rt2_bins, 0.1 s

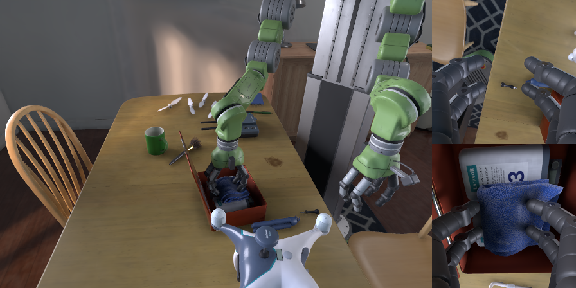R 547 -3 76, 0 0 -100, -88 47 0, 53, tips 18 -35 147, 18 34 147, -18 36 147, -18 -36 146. L 426 343 185, 0 0 -100, 90 -43 0, 45, tips 18 31 146, 18 -31 147, -18 -31 147, -18 31 146. Camera 1032 475 672, -57 -62 -54, -74 68 0

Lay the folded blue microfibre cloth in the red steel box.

0 128 128 134 128 128 128 148 128 128 128 128 128 128 128 128 128 128 128 128 128 128 128 128 128 128 163 128 128 128 128 128 128 128 128 128 128 128 128
